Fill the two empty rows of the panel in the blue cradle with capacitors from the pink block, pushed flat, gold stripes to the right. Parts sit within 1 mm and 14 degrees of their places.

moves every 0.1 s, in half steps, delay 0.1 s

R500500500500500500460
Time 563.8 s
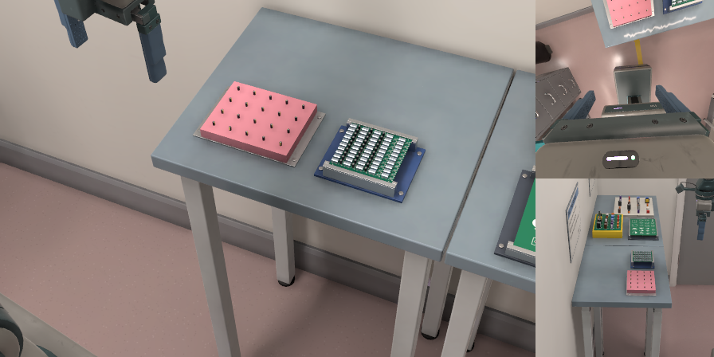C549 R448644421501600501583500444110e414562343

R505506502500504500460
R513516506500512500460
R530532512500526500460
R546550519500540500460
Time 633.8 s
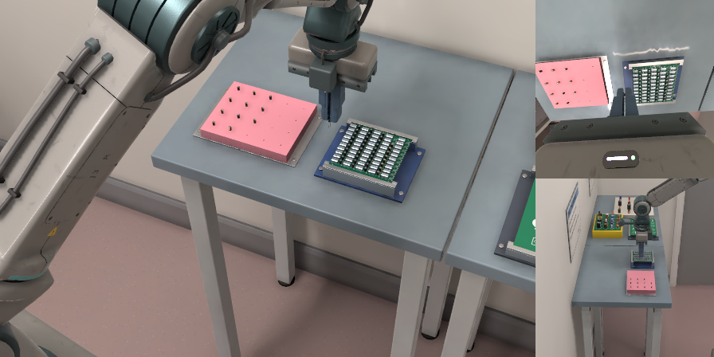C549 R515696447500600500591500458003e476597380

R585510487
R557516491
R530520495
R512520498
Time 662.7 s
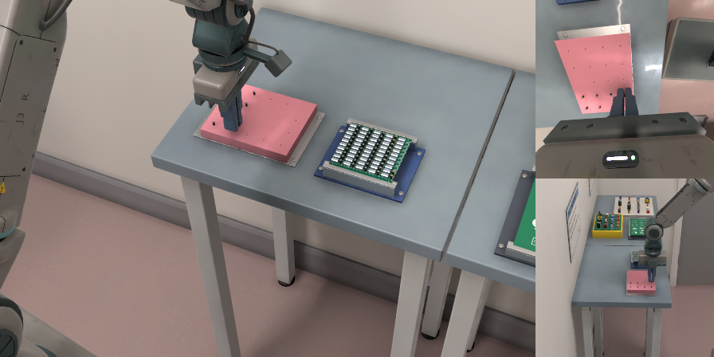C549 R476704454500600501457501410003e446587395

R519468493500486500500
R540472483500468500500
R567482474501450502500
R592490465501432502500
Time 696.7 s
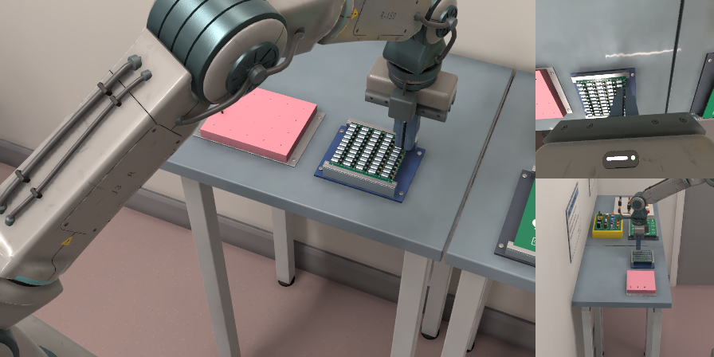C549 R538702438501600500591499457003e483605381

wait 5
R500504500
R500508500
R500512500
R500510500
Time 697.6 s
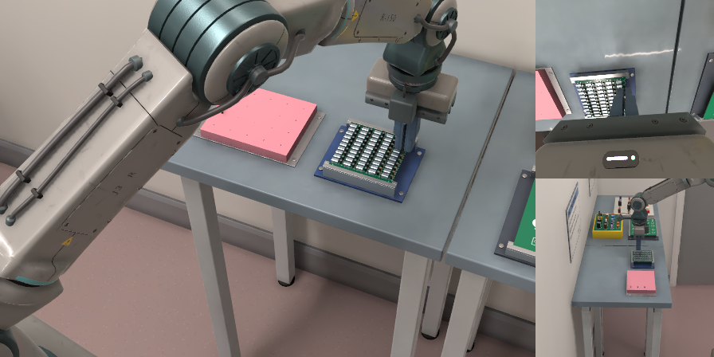C549 R538703438501600500590499457003e483606381

R500506500
R500502500
hold
hold
R500500500500500500510
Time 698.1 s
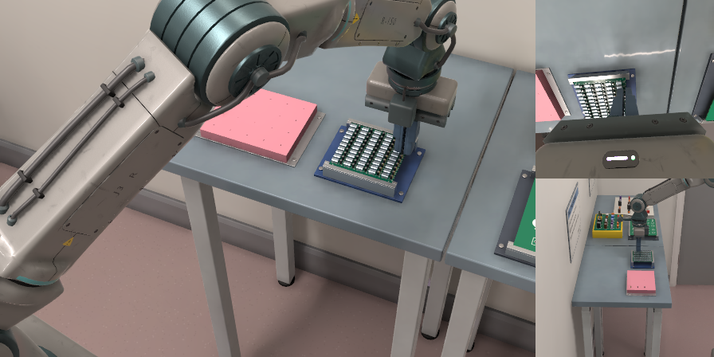C549 R538704438501600500590499457003e484606381

hold
hold
hold
R500496500
R500488500
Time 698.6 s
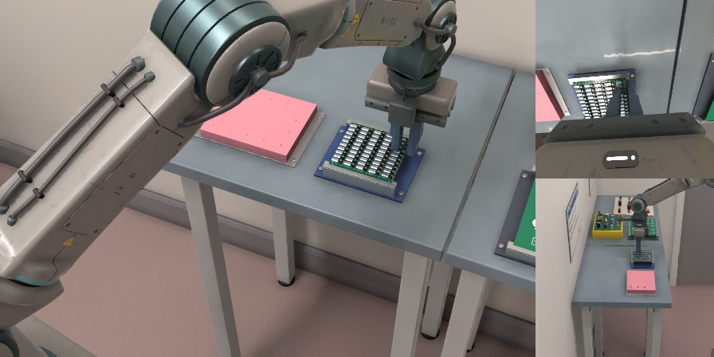C549 R538705438501600500590499457013e484606381

R493480503
R481474507
R461476515
R437482526
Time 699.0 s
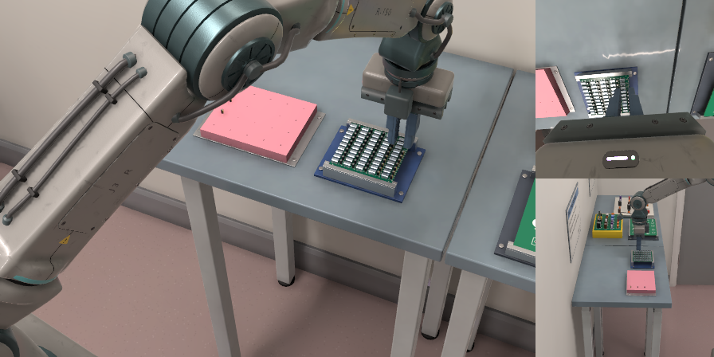C549 R536701439501600500590499457013e482604381

R415490535
R400494540
R392498543
R389498544
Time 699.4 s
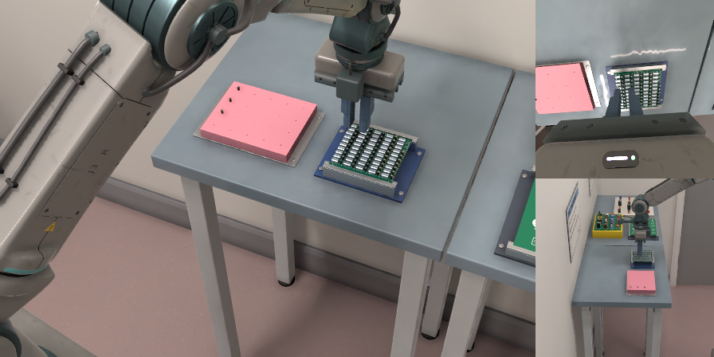C549 R518699446501600500591499457013e475597383

R389500544
R389500544
R389500546
R389502546
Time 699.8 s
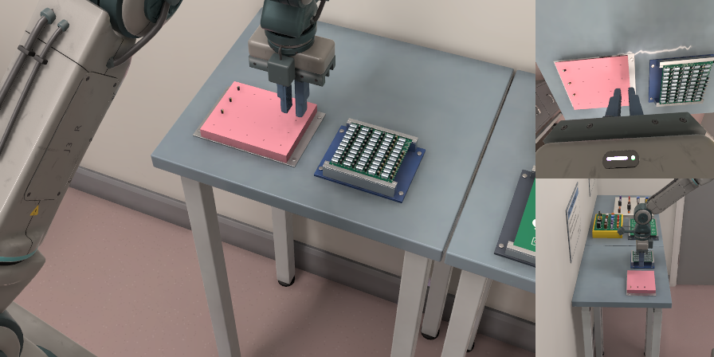C549 R496699455501600500590499457013e464592388

R396504542e462494523
R410510534
R433518527
R454530520
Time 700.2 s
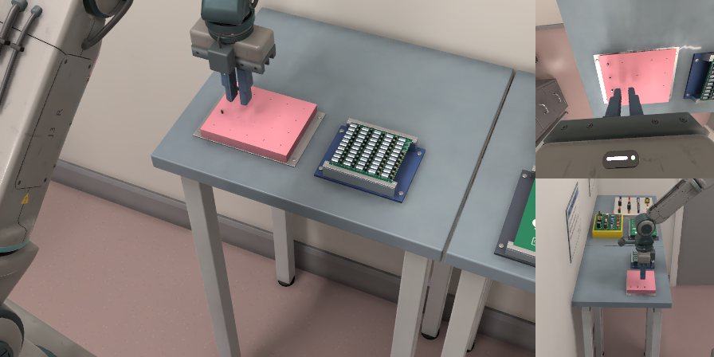C549 R476700463501600500590499457013e456591393

R474536510
R491532504
R498520501
hold
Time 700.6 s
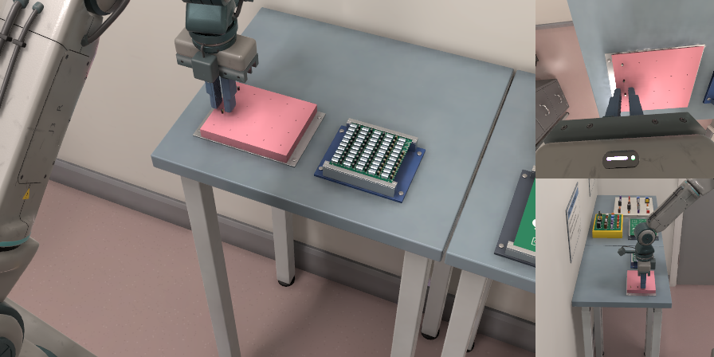C549 R471706465501600500590500457013e454593398

hold
hold
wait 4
R500500500500502500487
hold
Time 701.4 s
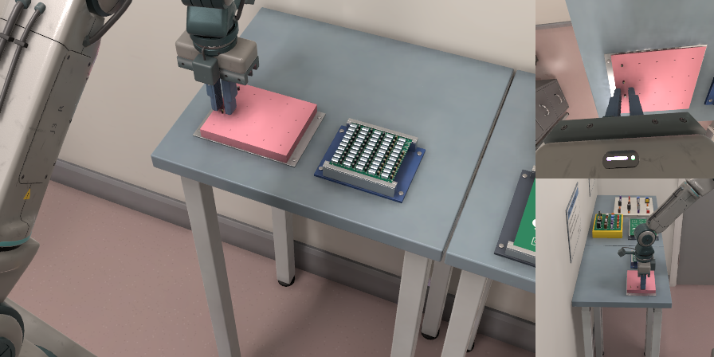C549 R472707465500600500590500457013e454594398

hold
hold
R500494500
R500484500
R500474500
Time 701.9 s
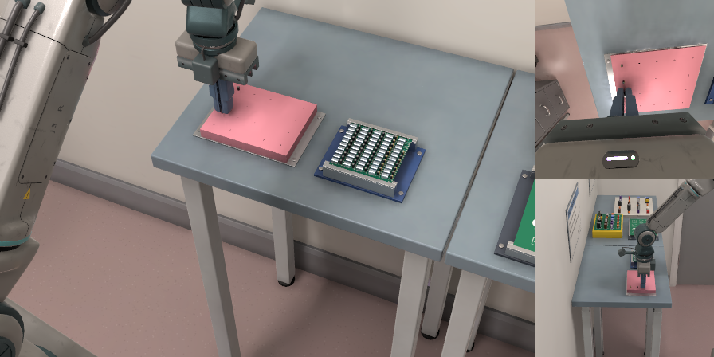C549 R471707465500600500590500457003e454594398

R499470498
R507468497
R519468493
R539472485
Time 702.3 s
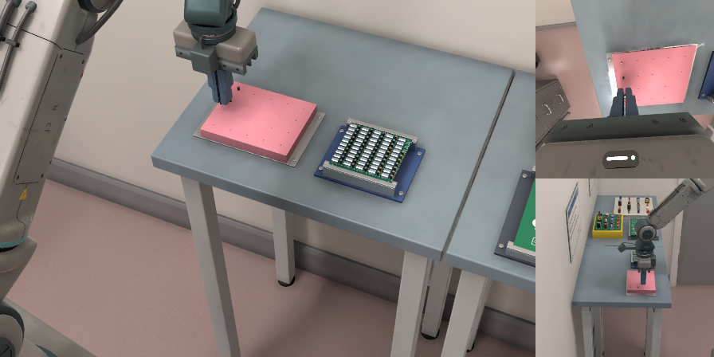C549 R472701465501600500590500457003e453591396

R562480477
R587488469
R602494464
R610498458500498500500
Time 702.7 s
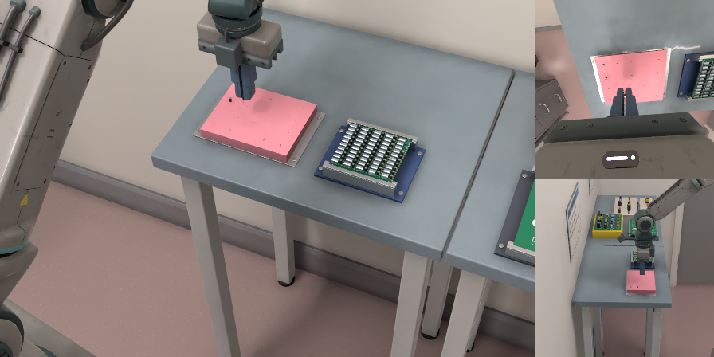C549 R483697461500600500590500457003e457590392

R612498457
R614500457
R613500459
R613502459
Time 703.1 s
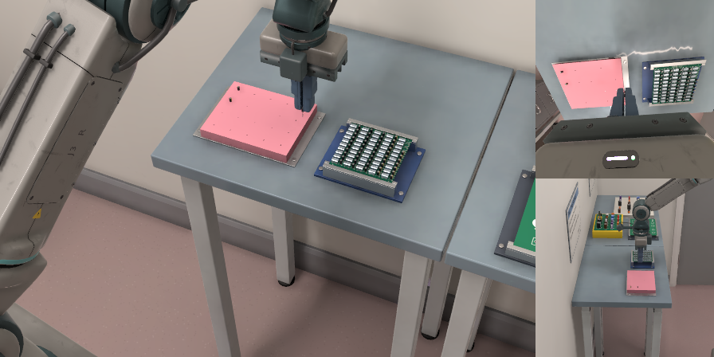C549 R502696453500600500591500458003e467593387

R613502459
R605504460
R592504465
R569508474
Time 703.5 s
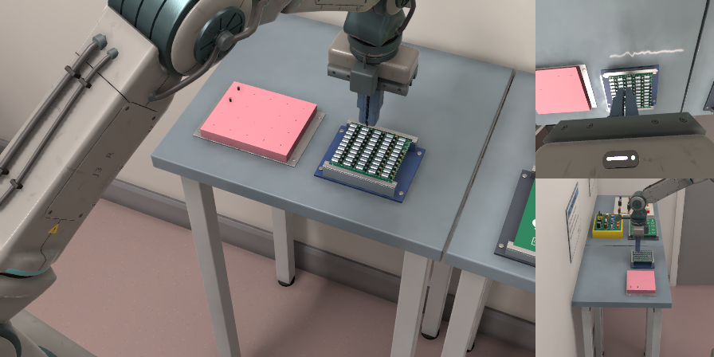C549 R528697444500600500591500457003e477600383

R547514484
R525520493
R509522496
R501520497
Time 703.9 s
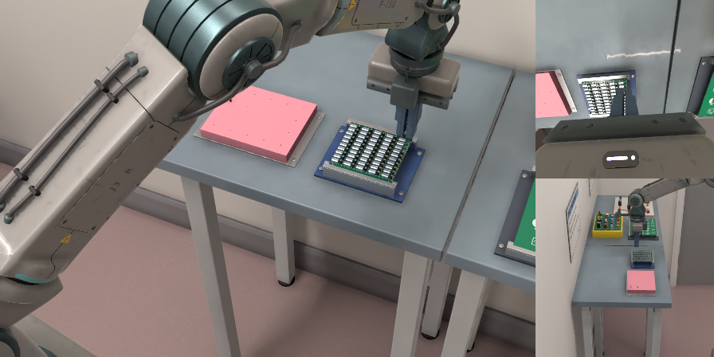C549 R539699440500600500590500457003e482606382

R500514500
hold
R498502501
hold
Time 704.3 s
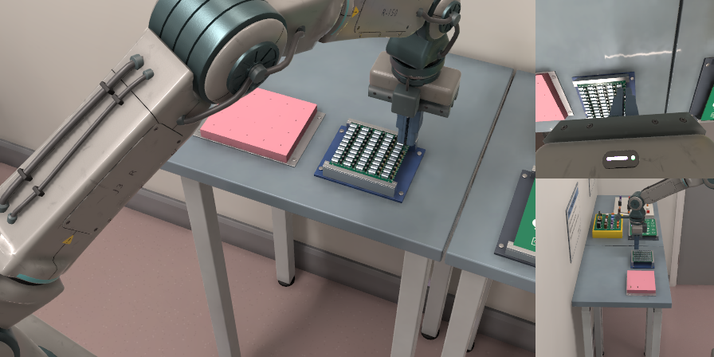C549 R539702440501600500590500457003e483607383

hold
hold
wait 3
R500504500
R500508500
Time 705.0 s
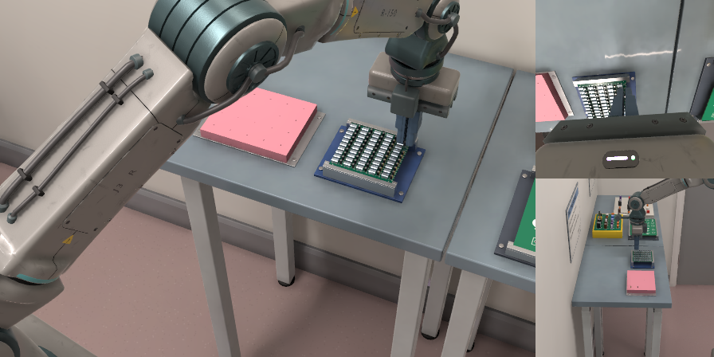C549 R539702440501600500590500457003e483607383

R500512500
R500512500
hold
hold
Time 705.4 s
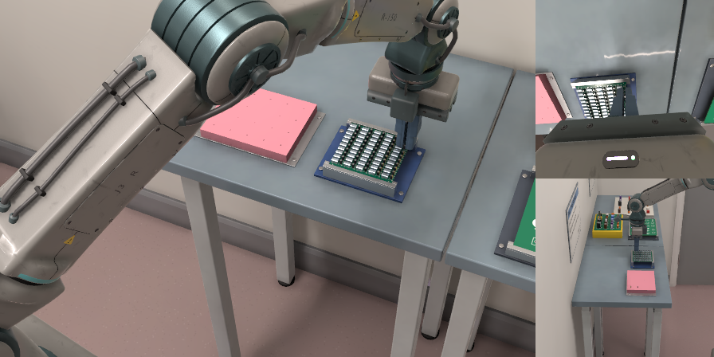C549 R539704440501600500590500457003e484608383

hold
R500500500500500500510
hold
hold
hold
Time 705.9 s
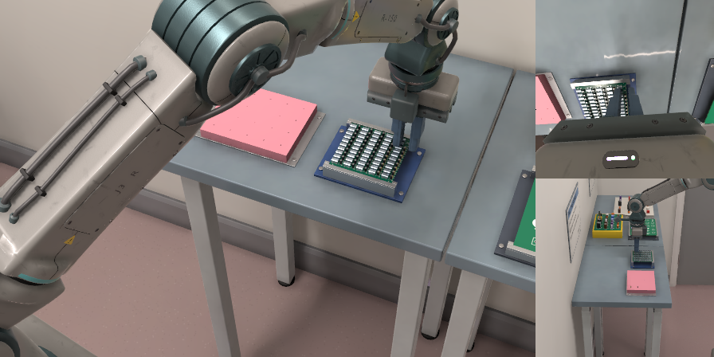C549 R539704440501600500590500457013e484608383

R500498500
R500492500
R498484501
R489476504
R475474512e488480496
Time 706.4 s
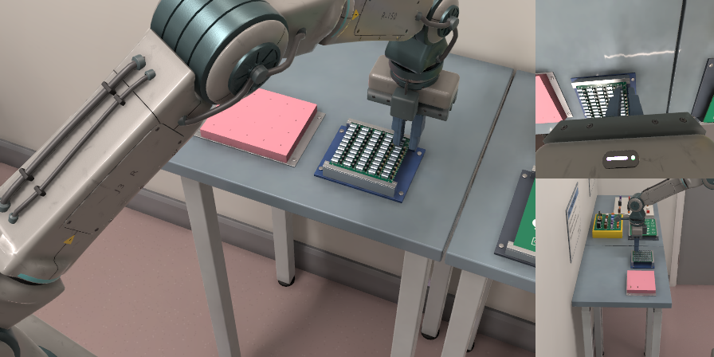C549 R539703440501600500590500457013e483607383

R452478525
R429486533
R407494544
R397496550
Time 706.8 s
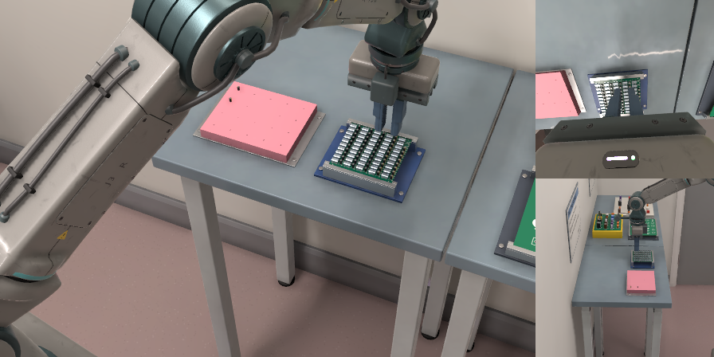C549 R530699444501600500590499457013e479602383

R394498553
R391498552
R391498552
R391500552
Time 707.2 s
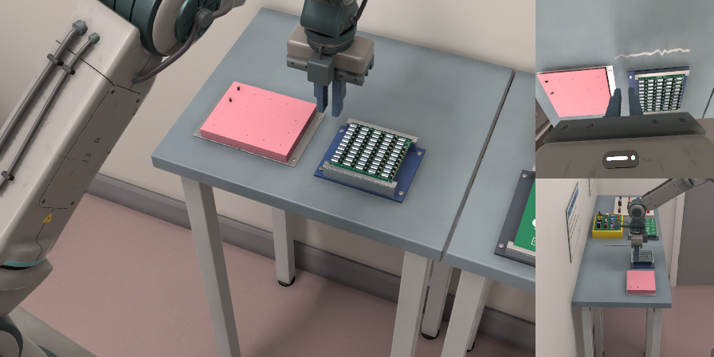C549 R509699455501600500590499457013e469597389

R394502553
R395504551
R406506546
R420512537
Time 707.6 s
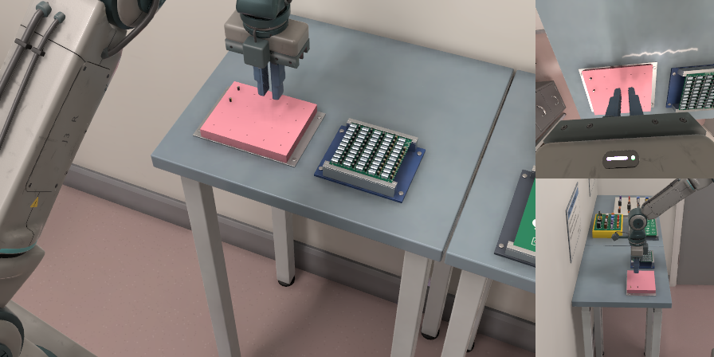C549 R490699464501600500590500457013e460595395

R445524525
R468534517
R486534508
R494526502e509514507
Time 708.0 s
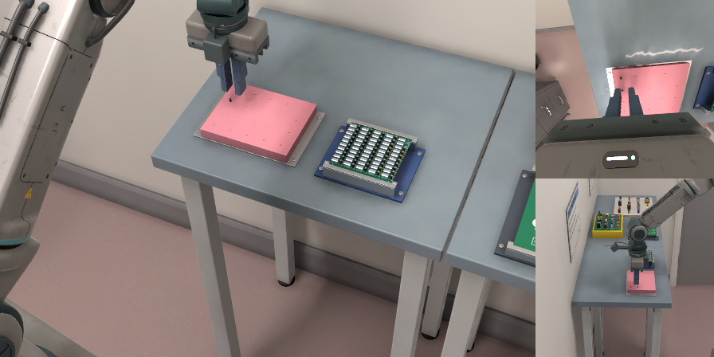C549 R475703471501600500591500457013e455596400

R500514500
hold
hold
hold
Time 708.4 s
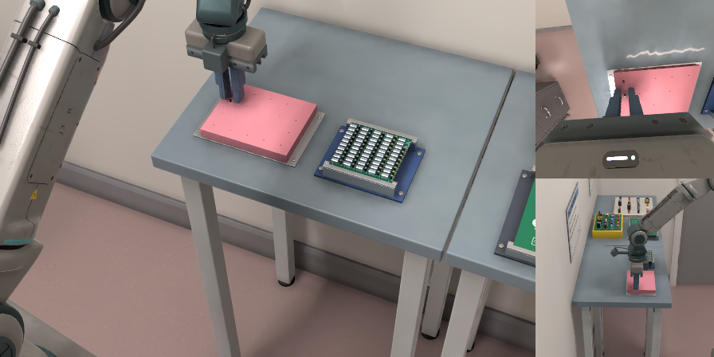C549 R475707471500600500591500458013e456598401

hold
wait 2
R500500500500502500487
hold
hold
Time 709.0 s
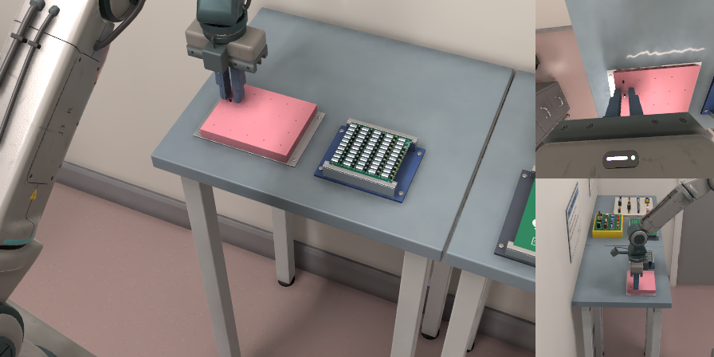C549 R474707471500600501590500457004e456598401

hold
R500494500
R500484500
R500474500
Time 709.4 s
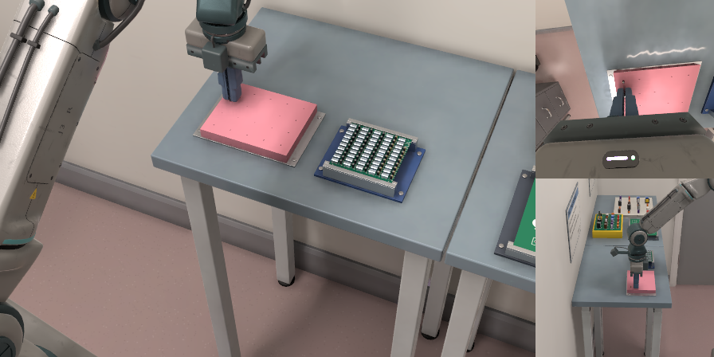C549 R475706471500600500590500457003e456598401

R500470500
R507468495
R518466491
R539472483
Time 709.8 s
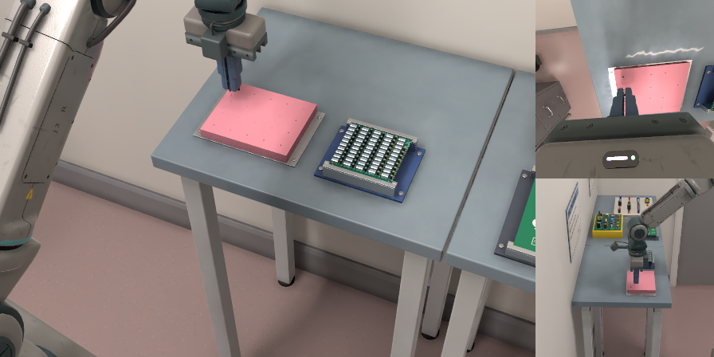C549 R475700471501600501590500457003e455595399

R560480473
R582490462
R599494456
R606498451500498500500
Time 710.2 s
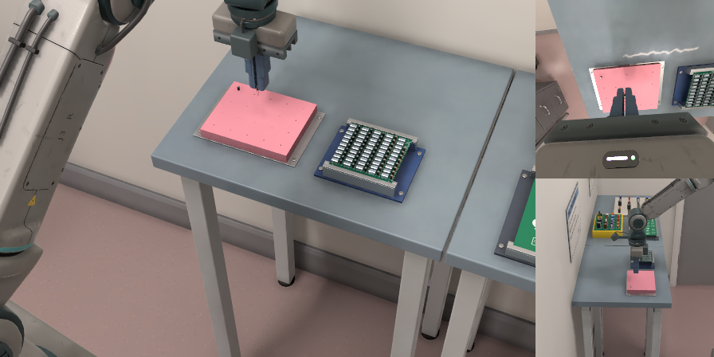C549 R488697465500600501590500457003e459594395

R609498450
R609498450
R610500452
R610502452
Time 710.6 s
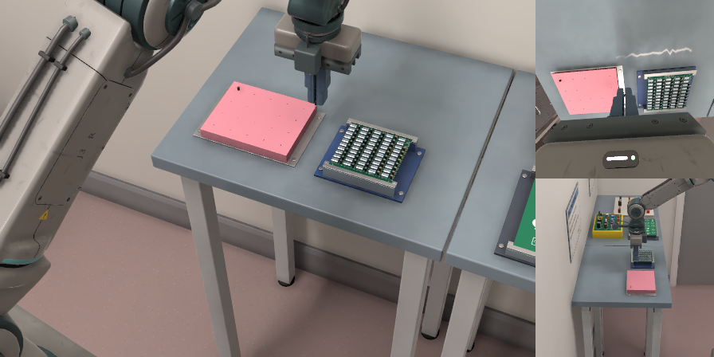C549 R507696456500600501591500458003e468596389

R610502452
R602504453
R588506460
R566508471
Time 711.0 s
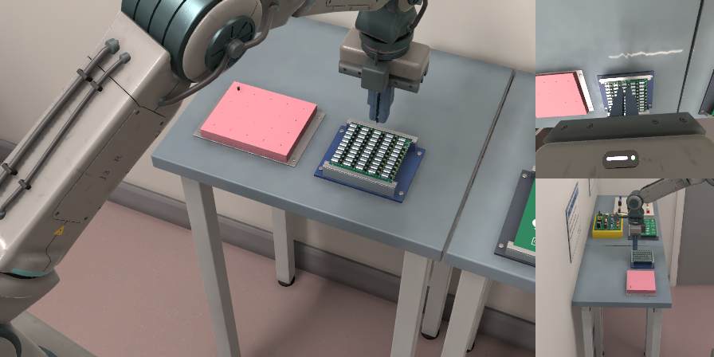C549 R531697446500600500590500457003e478602385

R544514481
R524520489
R509522495
R502518499
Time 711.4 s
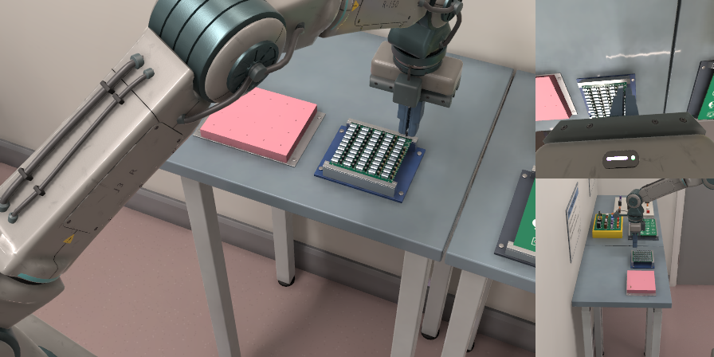C549 R539699442500600500591500457003e483607383

R500514500
hold
hold
R500502500
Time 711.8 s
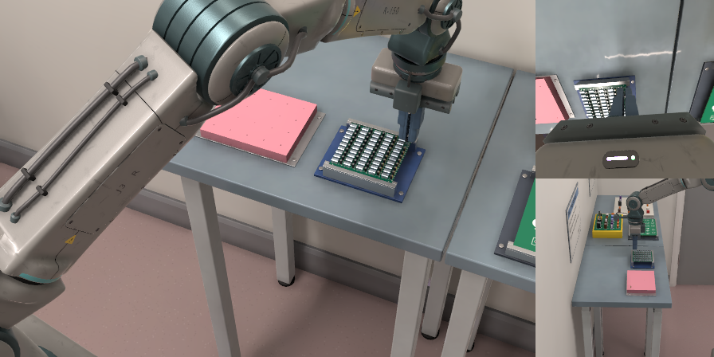C549 R540702442501600500591500458003e484608384

hold
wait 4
R500504500
R500508500
R500512500
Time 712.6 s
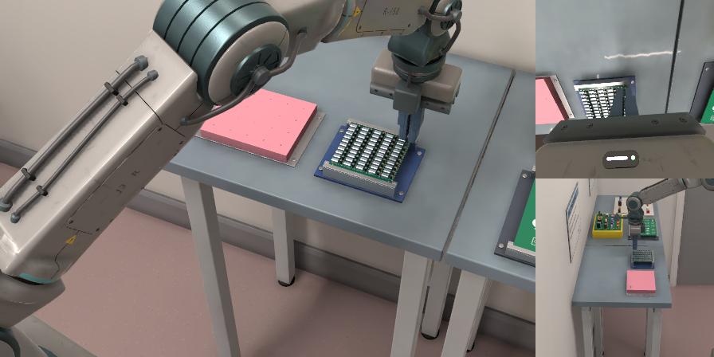C549 R540702442501600500591500457003e484609384

R500510500
hold
hold
hold
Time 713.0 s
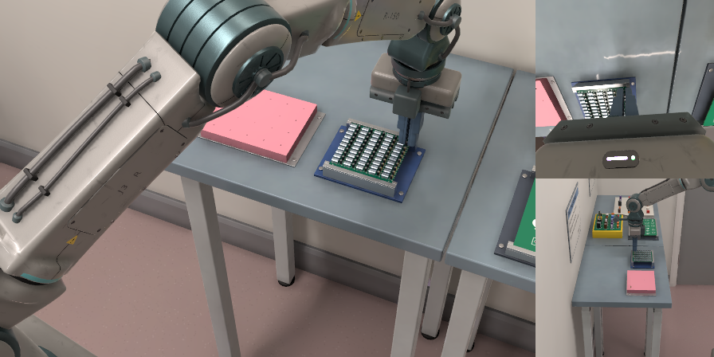C549 R540704442501600500591500457003e484610384

R500500500500500500510
hold
hold
hold
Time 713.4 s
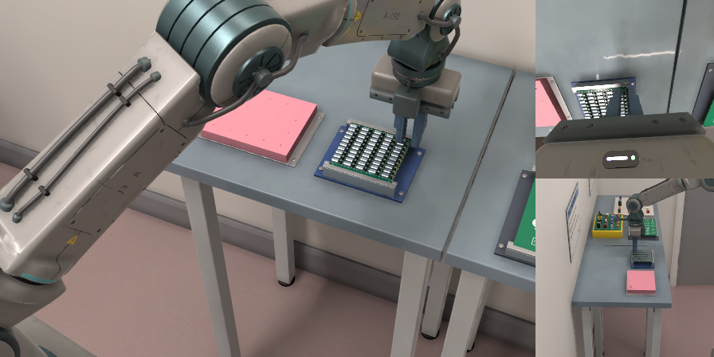C549 R540704442501600500591500457013e484610384

R499496498
R499488498
R494480502500506500500
R488474507500516500500
R475476514500534500500
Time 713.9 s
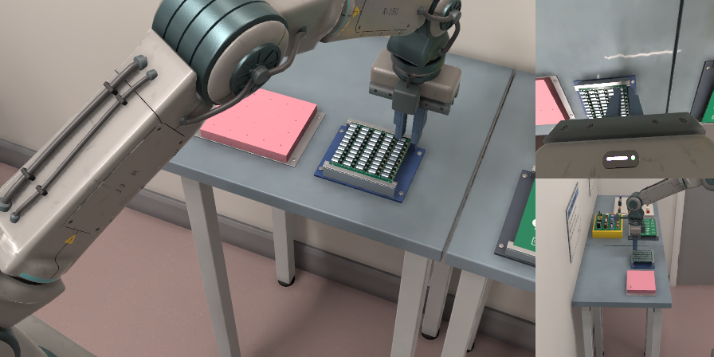C549 R539702442501600500589500455013e483608384

R461484521500556500500e473478513
R447490529500576500500e465476522
R436496533500590500500
R430496535500598500500
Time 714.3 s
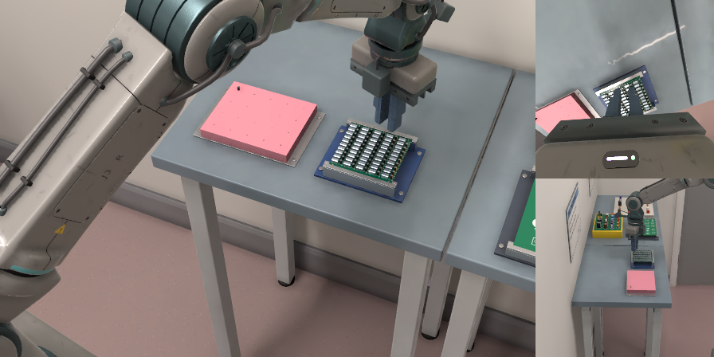C549 R531699447501600500564500423013e478604386

R428498536500602500500
R430498535500602500500
R430500535500602500500
R429500538498602501500
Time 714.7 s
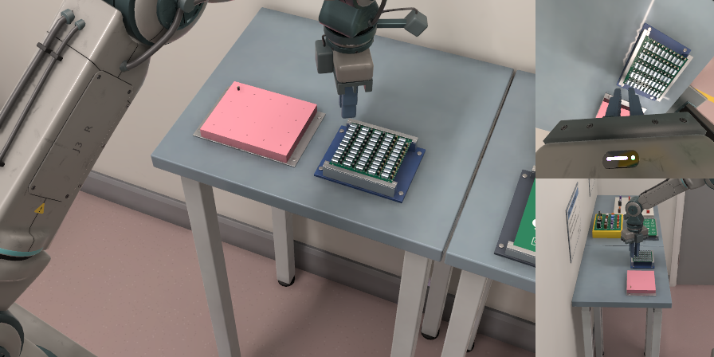C549 R516699454501600501500501400013e467599394

R429498538500602500500
R428500536500602500500
R430500535500602500500
R430500535500602500500
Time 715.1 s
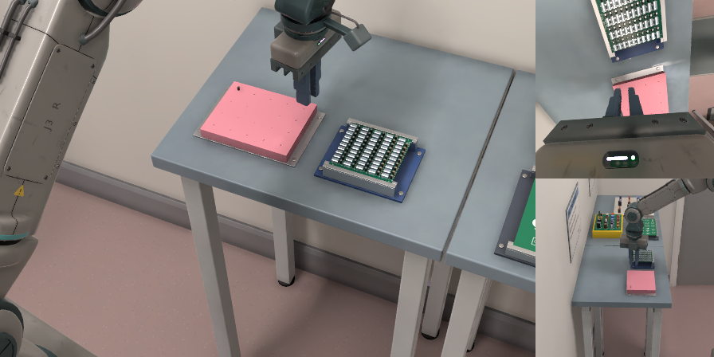C549 R502698461500600500435501424013e455597401

R431500537500602500500
R429500538500602500500
R428502536500602500500e442504526
R434506534500596500500
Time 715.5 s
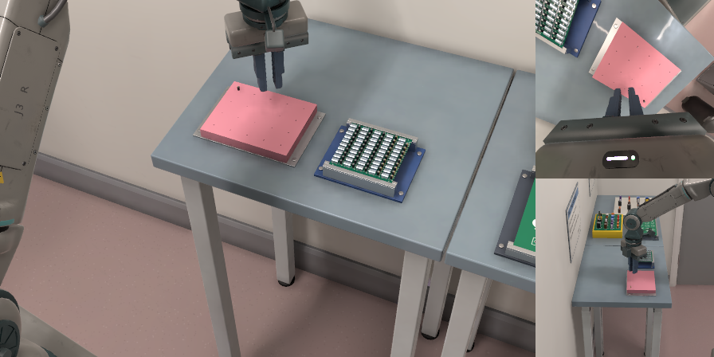C549 R488699469500600500401500484013e442597408

R442510528500584500500
R457520523500564500500
R472532515500542500500
R486534508500524500500
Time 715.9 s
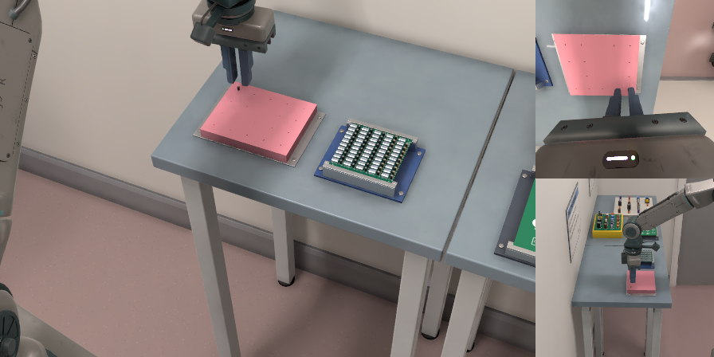C549 R478701474500600501406500533013e432599412

R494530502
R498520501
hold
Re493502503
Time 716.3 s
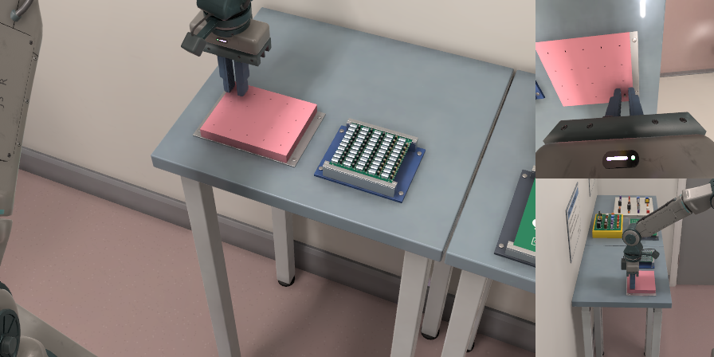C549 R476707475500600501410500543013e431602415

hold
hold
hold
hold
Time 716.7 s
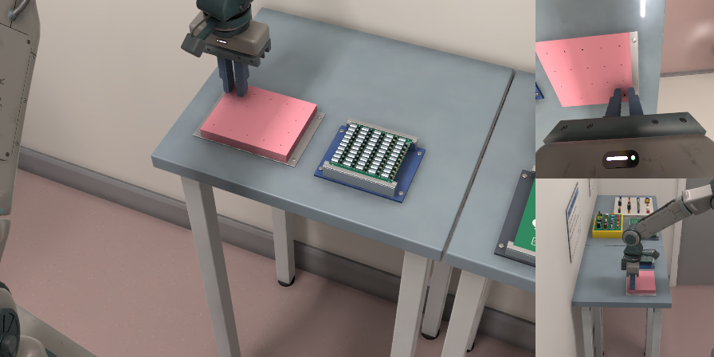C549 R476707475500600501410500543013e430602415

hold
R500500500500500500487
hold
hold
hold
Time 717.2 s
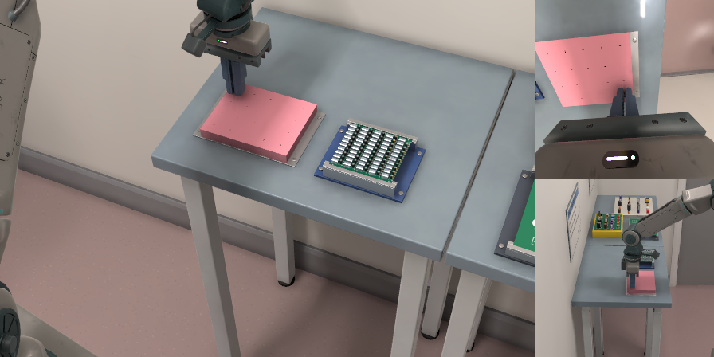C549 R476707475500600501410500543003e430602415

R500498500
R500488500
R500478500
R500472500
R502470499500498500500
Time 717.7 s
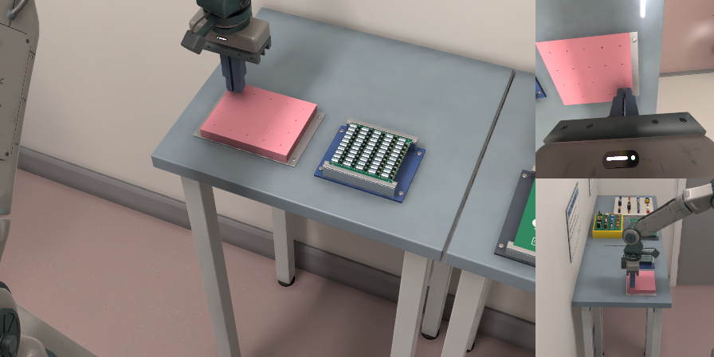C549 R476705475500600501410500543003e430601415

R507468497500490500500
R518468491500476500500
R532476483500454500500
R547484478500434500500
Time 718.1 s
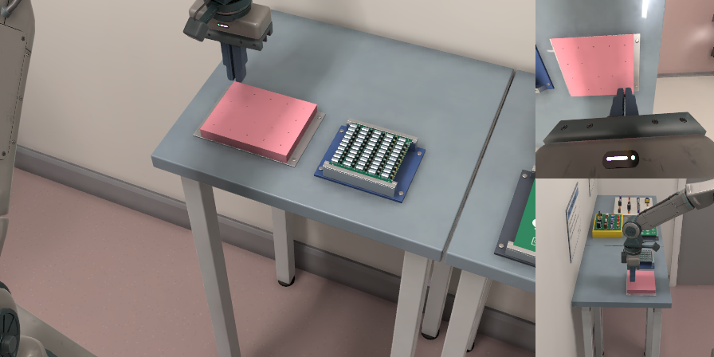C549 R477699474500600501408500539003e431599412

R560492471501416502500
R569496467501406502500
R573498466501400502500
R573498466502398499500
